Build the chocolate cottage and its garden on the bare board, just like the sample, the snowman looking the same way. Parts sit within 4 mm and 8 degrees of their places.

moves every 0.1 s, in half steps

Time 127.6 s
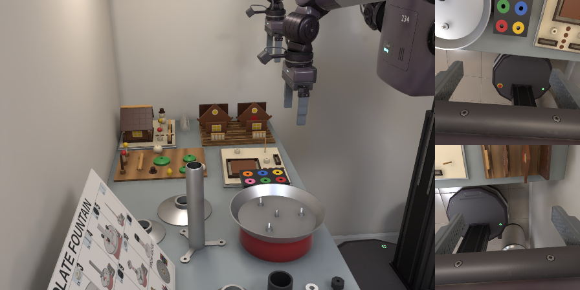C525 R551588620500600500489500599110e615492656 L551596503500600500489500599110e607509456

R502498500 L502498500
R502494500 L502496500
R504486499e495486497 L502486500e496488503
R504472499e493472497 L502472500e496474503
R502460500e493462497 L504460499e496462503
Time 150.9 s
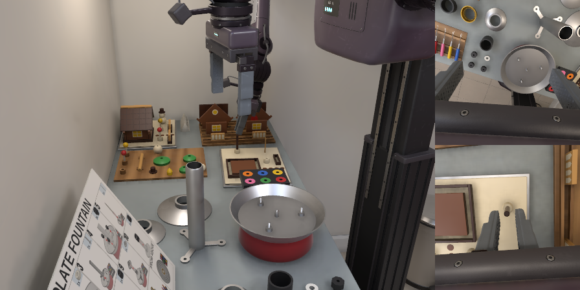C525 R519639576473596497488500599019e540510624 L508559425500600500464500593110e573471394

R526470525502452491540
R536484535503428487540
R545494548507410486540
R546500554509402486530
R546504556512400487500
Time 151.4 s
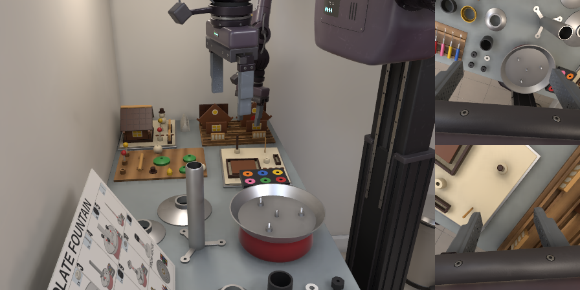C525 R529636588491599489422500563066e546498625 L508558425500600500464500593110e573471394

R544508556514400491500
R542514557517404494500
R539520551516418497500
R534526544510440500500
R525526532506464501500
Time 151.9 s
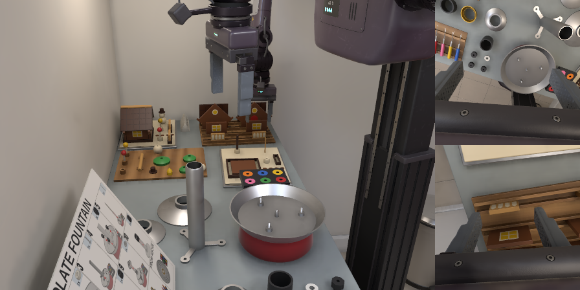C525 R538641602500600498400500497066e544498624 L508559425500600500464500593110e573471394

R516524517504484499500
R508516507
R504506501
R502500500
hold
hold
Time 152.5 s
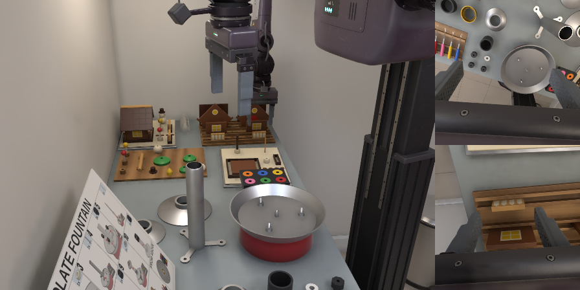C525 R540645604500600500400500490066e542502624 L508559425500600500464500593110e573471394

R502514500
R500530502
R500538502
R502540500
R502534500
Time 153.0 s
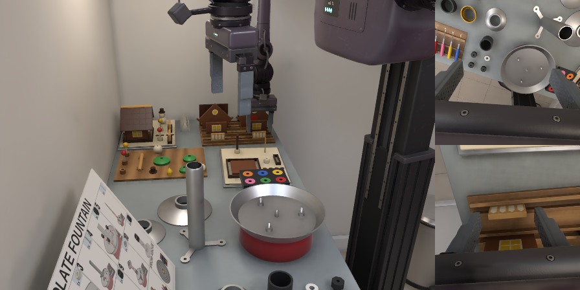C525 R540653605501600500400501490066e540510624 L507559425500600500464500593110e573471394

R502524500500500502481
R502512500
hold
hold
hold
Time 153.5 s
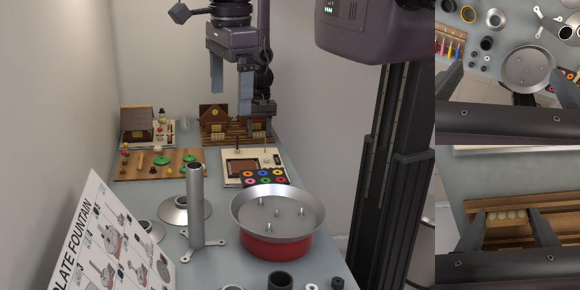C525 R540656605500600500400500490050e539513623 L508559425500600500464500593110e573471394

hold
R502498498500500500497
hold
R502496500
R502486500
R504472497500502500500
